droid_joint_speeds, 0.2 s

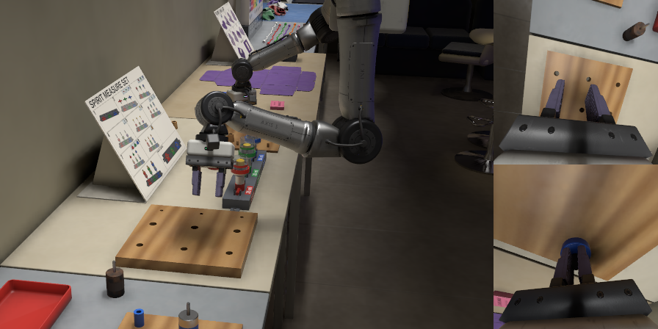R joints 10 51 -37 77 54 -63 61, 388 -483 36, 0 0 -100, 76 65 0, 11. L joints -9 5 20 116 -18 -100 -111, 313 445 160, -1 44 -90, 100 3 0, 37. Torso joints 606. Base. Camera 57 1659 701, 13 -92 -36, -99 -15 2

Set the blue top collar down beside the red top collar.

[-0.06, 0.20, 0.05, 0.44, 0.03, -0.19, 0.17, 1.00, 0.00, 0.00, -0.01, 0.00, 0.00, 0.00, 0.00, 0.60, 0.000, 0.000, 0.000, 0.00]
